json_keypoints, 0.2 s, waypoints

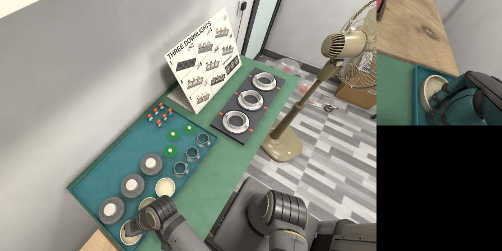R 388 302 18, 0 0 -100, 64 77 0, 0, tips 13 34 104, 21 44 105, 5 45 104. Base. Camera 234 185 688, 34 -38 -86, -80 -60 -5
{"arm": {"points": [387.9, 301.3, 137.8, 381.2, 294.0, 17.8, 394.0, 309.4, 17.8], "thumb": [12.8, 33.9, 104.1], "index": [20.5, 44.4, 104.8], "middle": [5.3, 44.6, 104.2]}, "base": [0.0, 0.0, 0.000]}

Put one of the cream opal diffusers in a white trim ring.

{"arm": {"points": [388.0, 301.1, 159.8, 381.2, 293.8, 39.8, 394.0, 309.1, 39.8], "thumb": [14.7, 52.2, 96.1], "index": [18.2, 36.0, 101.2], "middle": [4.6, 37.2, 100.3]}, "base": [0.2, -0.1, 0.000]}
